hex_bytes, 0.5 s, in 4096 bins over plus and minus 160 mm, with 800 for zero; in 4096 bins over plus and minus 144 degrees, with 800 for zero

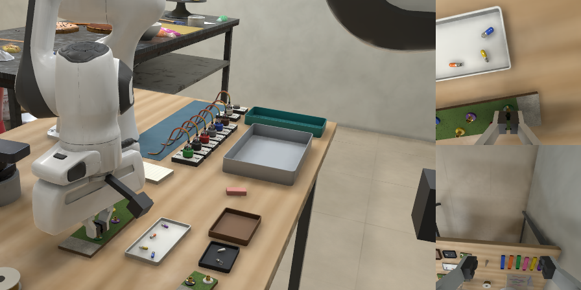R 191 203 259, 0 100 0, -25 0 -97, 80. L -164 416 655, 5 100 -3, -54 0 -84, 4. Camera 444, 3 37 93, 100 -7 0

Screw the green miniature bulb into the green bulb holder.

8008008008008008000008018007FF7E1800A77F39
